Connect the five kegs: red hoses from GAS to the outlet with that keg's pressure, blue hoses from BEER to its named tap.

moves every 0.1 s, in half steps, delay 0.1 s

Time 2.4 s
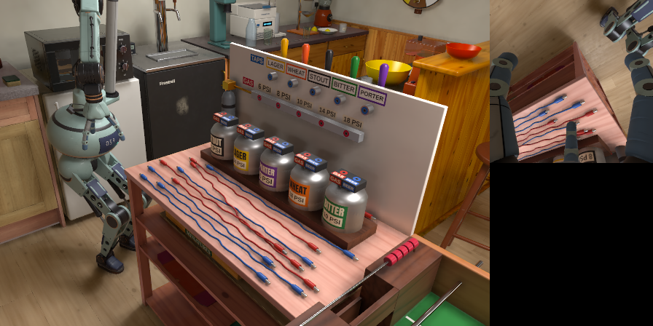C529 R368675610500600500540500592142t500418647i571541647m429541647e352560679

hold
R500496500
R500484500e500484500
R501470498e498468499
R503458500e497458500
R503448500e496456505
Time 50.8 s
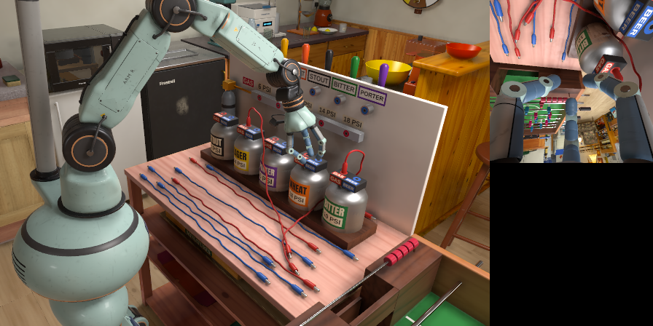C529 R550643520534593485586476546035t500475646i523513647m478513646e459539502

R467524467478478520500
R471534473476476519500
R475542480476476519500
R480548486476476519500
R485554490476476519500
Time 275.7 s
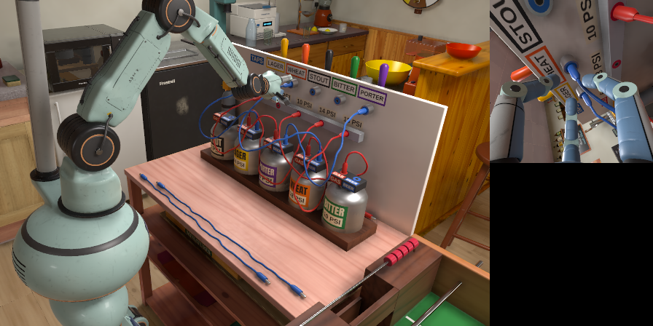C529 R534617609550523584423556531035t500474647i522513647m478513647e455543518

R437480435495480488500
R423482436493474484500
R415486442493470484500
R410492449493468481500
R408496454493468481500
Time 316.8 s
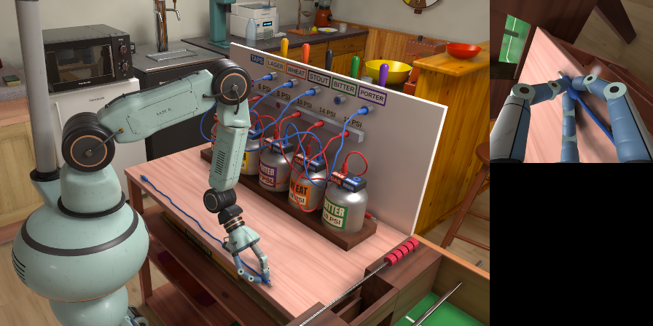C529 R517712470550564441459577549011t500486645i513503644m487503644e492585511

R500482500t500510495
R500468500503502500500t500508496
R504452501509504502500
R506436502515508504500
R512418507523512504500
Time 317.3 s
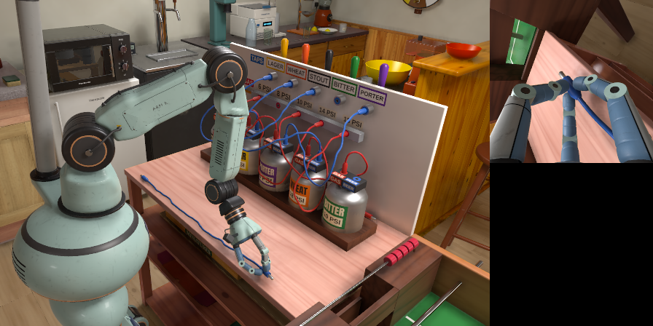C529 R518702471547568444459573555010t500488644i513503645m487504644e487571508

R518406510529516506500i482495490
R521404512530518507500
R524408515532516506500m517495490
R526416516529514506500m518495490
R526426516526514506500
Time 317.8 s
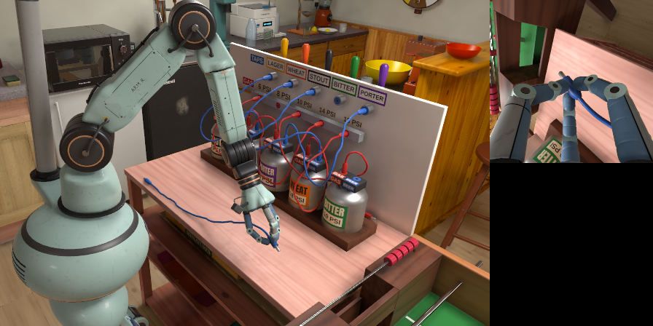C529 R524677475536584460466552578010t500488644i513504645m487504645e468544496

R524436515523512504500
R523444514520510504500t500507497
R523446514519510505500
R523446516520512504500
R526442519523512504500
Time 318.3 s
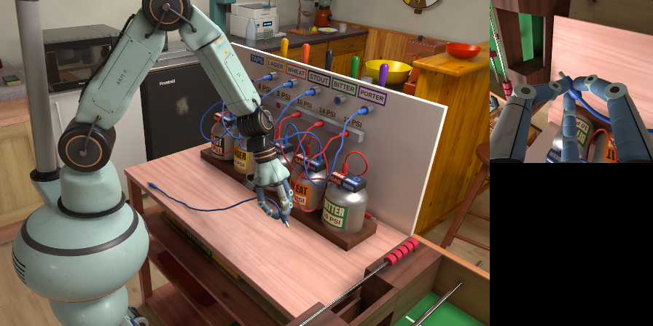C529 R530662480530591472473536589010t500488644i513504645m487504645e459536492

R530436523526512506500
R539430528530514507500
R549428535533516507500
R555430540533516507500
R559436544533516507500
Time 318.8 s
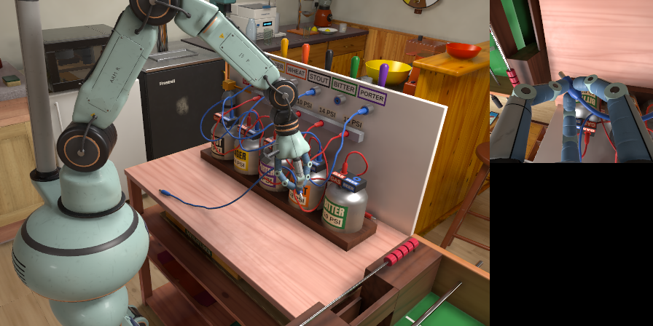C529 R541644488523597494485510598010t500488644i513504645m487504645e454533488

R565444547533516504500i481495490
R570454548533518504500
R573462550535518505500
R576474553533516507500i481495489
R577486554532516506500t500506497
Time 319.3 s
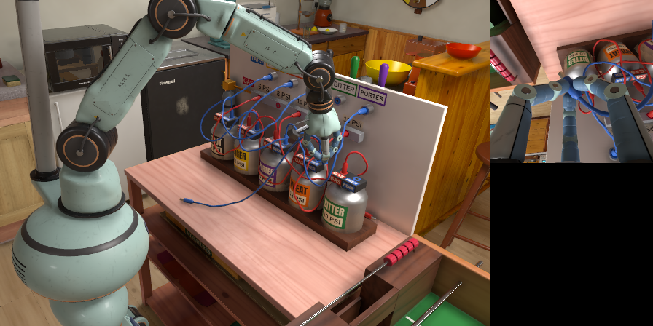C529 R559630502519596520501479598010t500488644i513504645m487504645e464539487

R579498555533518504500
R577514554533518504500
R574532551533516504500
R565552547535516505500m518494489
R556566539533518504500
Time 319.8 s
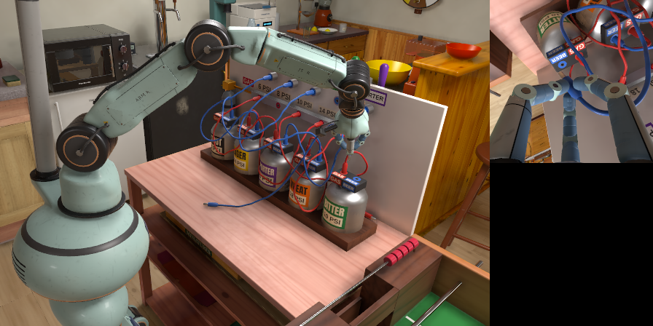C529 R582635519518586548519449584010t500488644i513504645m487504645e485561486

R541572529527516502500i480496489
R529568519520510501500
R515554510512506502500
R509536505t500510495i482494491m517493491
R503520503
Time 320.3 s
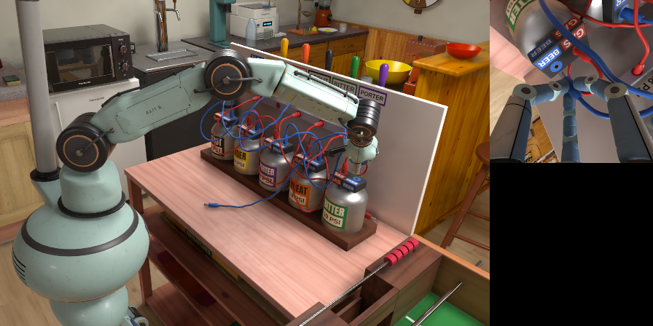C529 R589649524521578559527438574010t500488644i513504645m487504644e492572485

R499508502501502498500i482494490
Rt500510495i482493490
R500500500500500500500
Rm518493490
hold
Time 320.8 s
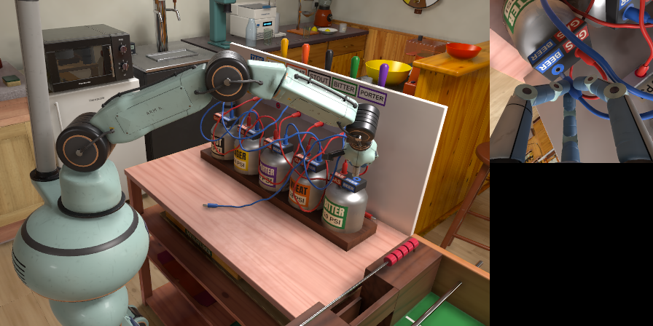C529 R589651525522578559527437573010t500489644i513504645m487504645e492573485

hold
R502502501
R504508501499500502500
R506512502499500504500
R505510504
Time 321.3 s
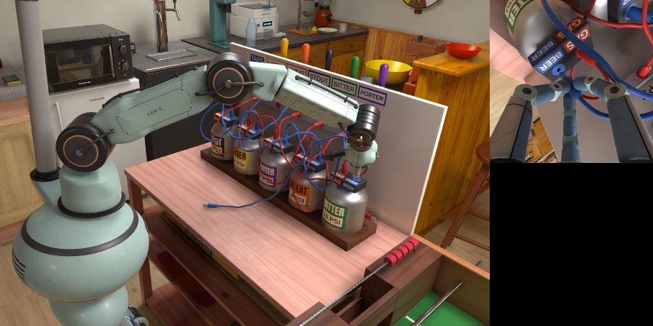C529 R589652525521578558527438573009t500489644i513504645m487504645e493575486

R502506501499500502500
hold
hold
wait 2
R499502502502500501500
hold
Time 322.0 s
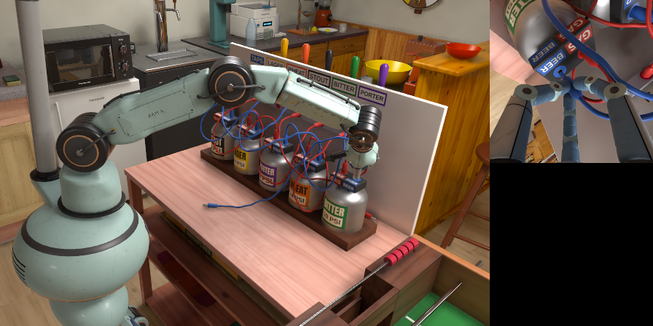C529 R590653525520579558528439574009t500489644i513504645m487504645e494577486

R500504500
R500506500
R500510500
R500514500
R500516500
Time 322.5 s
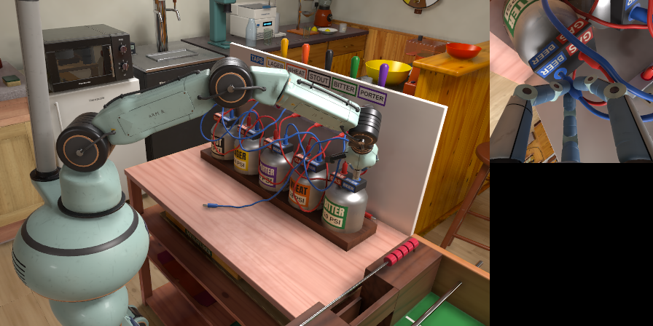C529 R590654525520579559528438573009t500489644i513504645m487504645e494577486

R500516500
R498518499
R500516500
hold
R500508500
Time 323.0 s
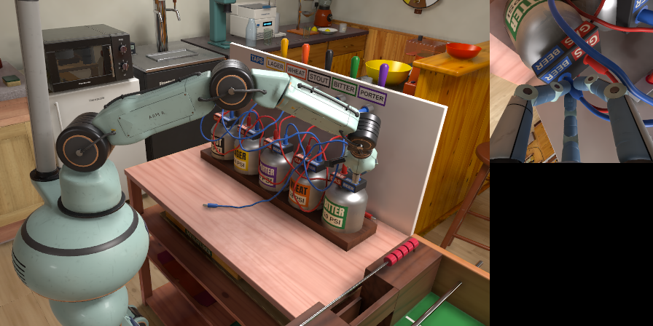C529 R590657525520578559528438573009t500490644i514504645m488506645e495579486

hold
hold
hold
hold
Rt500511494i478491487m521490488
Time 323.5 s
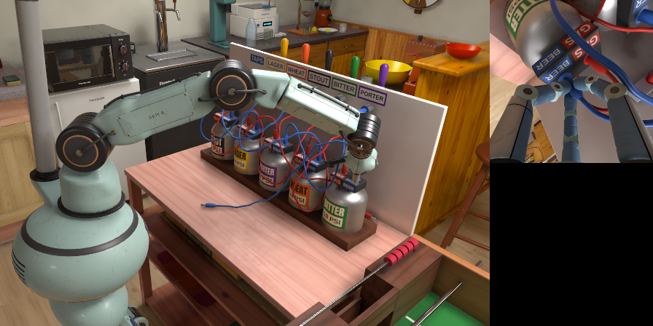C529 R590657525520578559528438573009t500490644i514504645m488506645e495579486

R500510500t500517489i471487479m527486480
R500516500t500518488i470486478m528485479
R500522500t500517489
R500526500m528485479
R500528500
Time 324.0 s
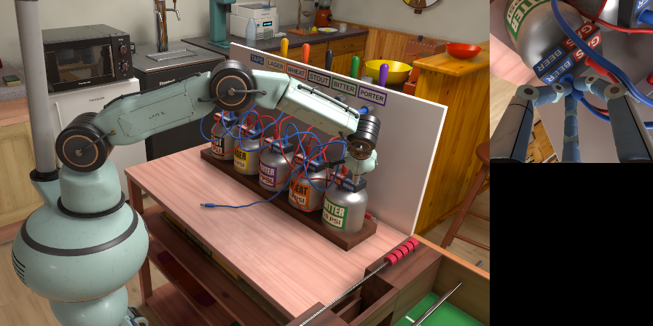C529 R589658525520578559528438573007t500493643i513505645m488507644e495579485

hold
R500526503
hold
hold
hold
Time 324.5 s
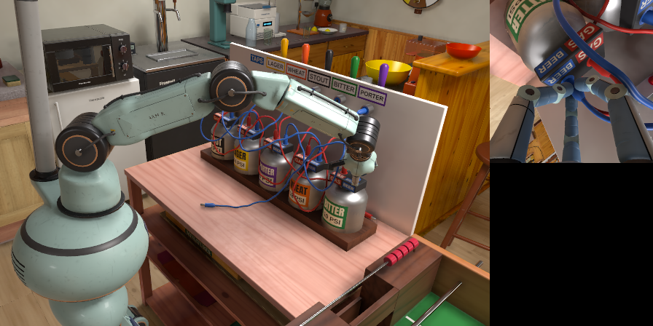C529 R590659525520578559528438573007t500494642i513506645m488507645e495580485

hold
hold
R498506499
R498496496t500509494i475487483m524486484
R498494496t500496500i490496494m509495494
R497494495t500484504i505505501m494504501
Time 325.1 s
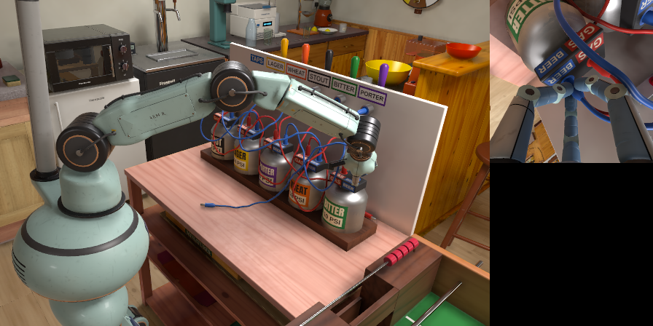C529 R590659525520579559528438573007t500494642i513505645m487506645e495579485

R492488488t500482504i509508501m491507502
R485478480499500502500t500484504i510509502m490508502
R472468474497502503500t500493501i508506501m493505501
R456462471495504506500m498502500
R432458472493508512500i501500500
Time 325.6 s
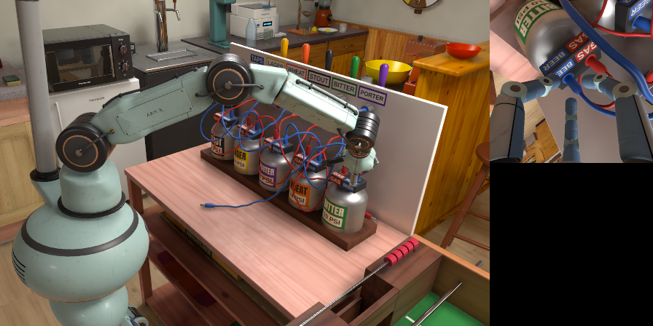C529 R586654521519579558530439574036t500474647i522513647m477513647e492573484

R412456474487512518500i499499500
R400460482484516523500
R398466491484516526500
R397470495484516526500
R395472498484516526500
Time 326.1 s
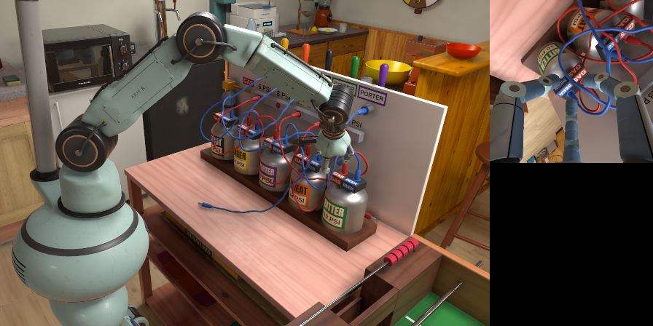C529 R560643514511588545549455575036t500474646i522513647m477513647e472546486

R394476503483518527500
R392478504483518527500
R394480505484516526500
R394484508483516527500
R393490510483516527500
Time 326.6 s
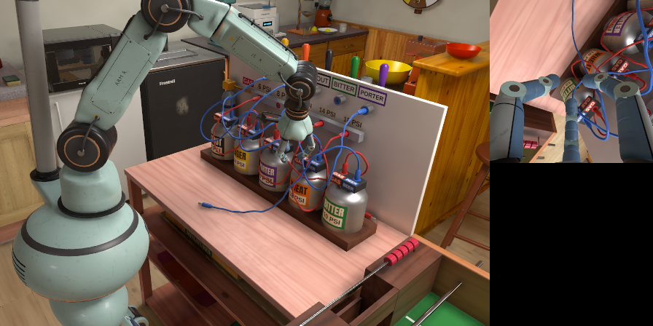C529 R534637514499595532567477570036t500474646i522513647m477513647e458535489

R395494511482518524500
R393502515484518526500
R395510520483516527500
R398522522483516527500
R403534526484518526500
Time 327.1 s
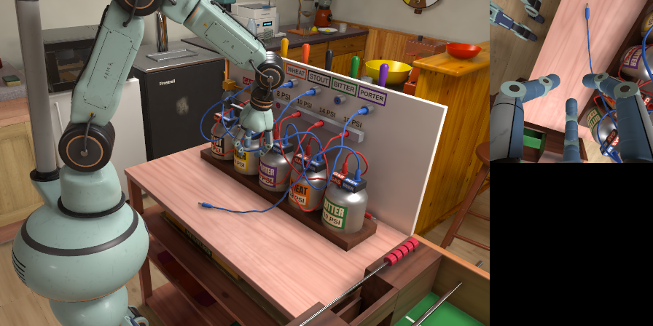C529 R501637518479596518581507558036t500474646i522513647m477513647e442528492

R410548529484518526500
R419562534484516526500
R432574537484518526500
R447584539485518524500
R461590540485518524500
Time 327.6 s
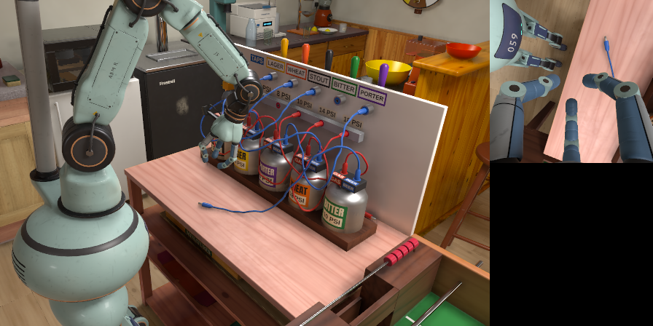C529 R480651526461592509584532543036t500474646i522513647m477513647e447531498

R469594544485518524500
R480596546485516524500
R486596548485516524500
R493594552486518523500
R502592557486518523500
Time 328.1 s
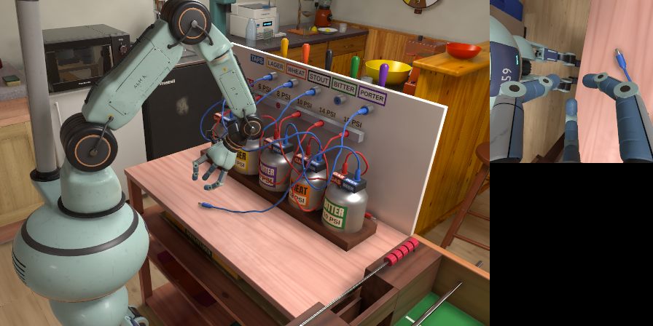C529 R471676537441581503579557523036t500474646i522513647m477513647e468550514

R515590560485518521500
R527582561485518521500
R532566555489516519500
R533550545491512514500
R528532531496508507500
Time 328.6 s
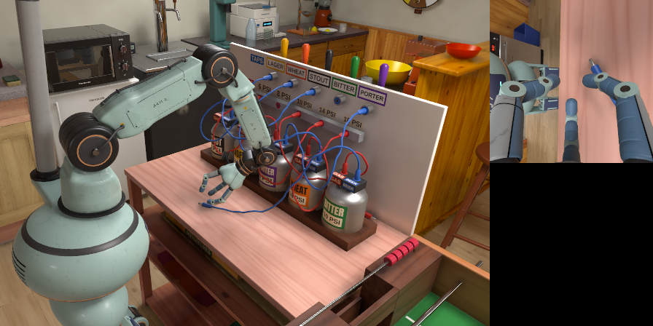C529 R476700554425566503566575500036t500474646i522513647m477513647e484586528

R520520522499504504500
R511510512500502500500
R505504504
hold
hold
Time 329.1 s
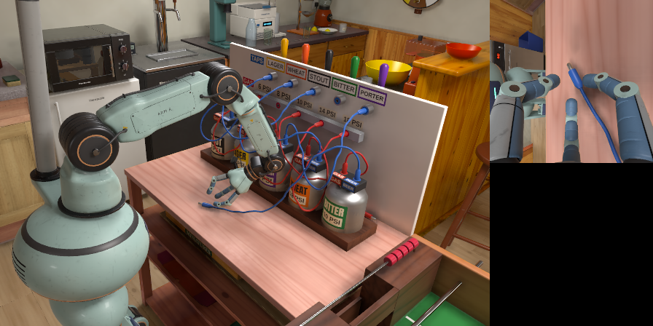C529 R479704559424564504564577497036t500474646i522513647m477513647e485592529

hold
R491502498500512500500t500505500i496497500m504497500
R483504496500522500500
R480504493500526500500i496498500m504497500
R478504495500526500500t500506497i491495496m509495496
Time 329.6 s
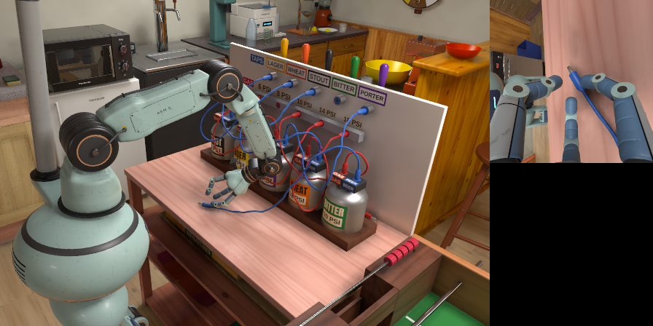C529 R476705558425564514563577488027t500479646i519510647m481511647e486589527

R480504496500526500500t500501500i499500500m501500500
R481506495500524500500
R487510497500514500500m497502502
R497516500
R500522500
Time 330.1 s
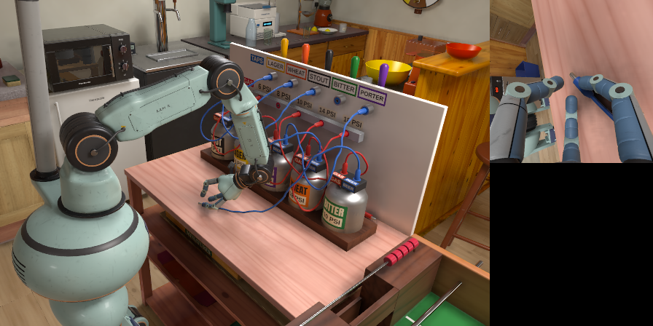C529 R473707557428564526561576478025t500480646i517510646m482510646e486586524

R500524500
R500524500
R500520500
R500514500
hold
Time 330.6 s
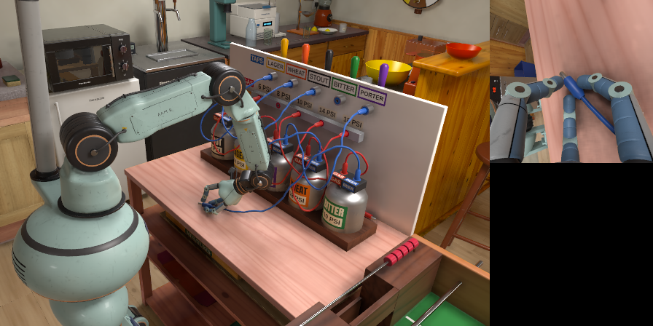C529 R473712557428564526561576478022t500479646i518506645m482506645e487591525

hold
Ri501506502m499507502
Ri501507502
Rt500501500i500508502m500508502
Rt500504501i496504502m504504502
Rt500504500i496503501m504503501
Rt500505500i495502501m505503501
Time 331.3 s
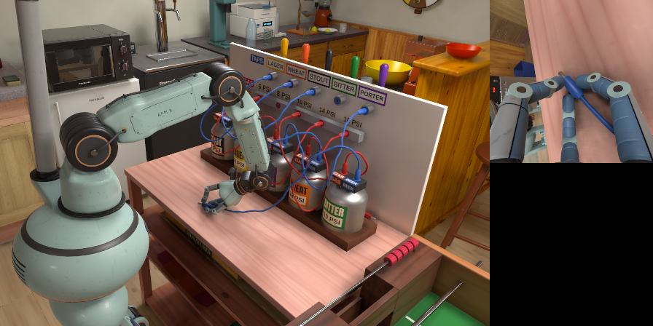C529 R473712557428565526561576478017t500482647i516504646m484504646e488591525

Rt500503499i497503500m503504500
Rt500508496i491500496m509500496
Rt500512494i484496492m516496492
Rt500514493i481494490m518494490
Ri482494491
hold
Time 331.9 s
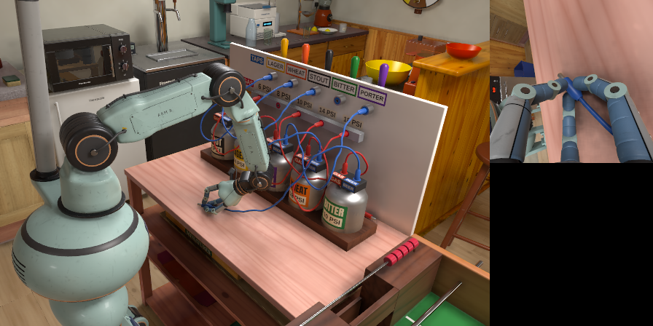C529 R473712558428564526561577478011t500486645i513503645m487503644e488591525

R500504500t500512494
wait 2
R500502500
R500496500
R497486497500502500500
R494474495i482494490
R491460490500506500500t500510495
R489446485502512501500m518494490
